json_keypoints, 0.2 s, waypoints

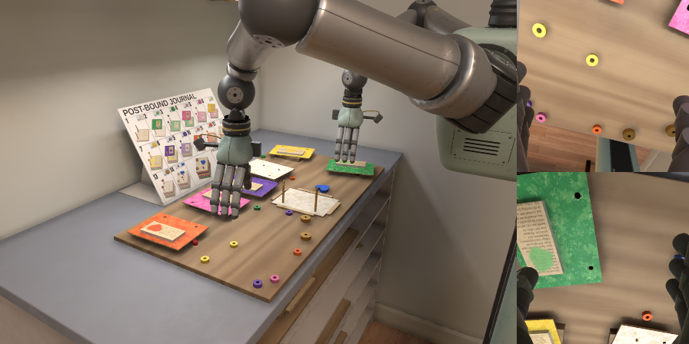R 418 -249 966, 0 0 -100, -22 98 0, 121, tips 0 -70 145, 23 68 146, 0 68 146, -23 68 146. L 499 276 994, 0 0 -100, 23 -97 0, 126, tips 0 76 145, 23 -74 147, 0 -74 147, -23 -74 147. Base. Camera 49 948 1373, 47 -80 -37, -86 -51 1
{"right": {"points": [418.4, -248.9, 1086.0, 433.4, -317.4, 965.7, 402.8, -179.6, 966.3], "thumb": [0.0, -70.5, 145.1], "index": [23.0, 68.4, 146.5], "middle": [0.0, 68.4, 146.5], "ring": [-23.0, 68.4, 146.5]}, "left": {"points": [498.7, 275.9, 1113.8, 515.8, 205.2, 993.5, 482.5, 347.5, 994.0], "thumb": [0.0, 75.7, 144.9], "index": [23.0, -74.1, 146.5], "middle": [0.0, -74.1, 146.5], "ring": [-23.0, -74.1, 146.5]}, "base": [0.0, 0.0, 0.000]}

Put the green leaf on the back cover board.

{"right": {"points": [419.6, -291.4, 1068.2, 437.2, -359.7, 948.1, 403.0, -222.7, 948.2], "thumb": [0.0, -70.3, 145.2], "index": [23.0, 68.2, 146.1], "middle": [0.0, 68.2, 146.1], "ring": [-23.0, 68.2, 146.1]}, "left": {"points": [499.1, 275.6, 1113.8, 516.1, 204.9, 993.6, 482.8, 347.2, 994.0]}, "base": [-0.1, 0.0, 0.000]}
